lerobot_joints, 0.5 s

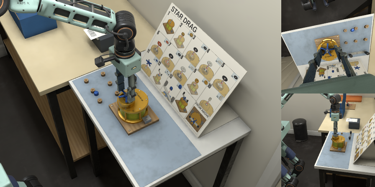R joints -38 44 -56 94 39 65 151, 552 1 925, 0 0 -100, 0 100 0, 50. Torso joints 309. Base. Camera 116 -679 1857, 38 52 -76, 81 -58 1
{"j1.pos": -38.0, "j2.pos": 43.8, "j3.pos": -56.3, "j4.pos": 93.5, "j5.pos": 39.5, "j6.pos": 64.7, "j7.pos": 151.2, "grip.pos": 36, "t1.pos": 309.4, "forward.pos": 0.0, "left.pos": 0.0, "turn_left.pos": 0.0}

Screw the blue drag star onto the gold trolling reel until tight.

{"j1.pos": -38.0, "j2.pos": 43.8, "j3.pos": -56.3, "j4.pos": 93.7, "j5.pos": 39.4, "j6.pos": 64.6, "j7.pos": 151.2, "grip.pos": 55, "t1.pos": 309.3, "forward.pos": 0.0, "left.pos": -0.1, "turn_left.pos": 0.0}
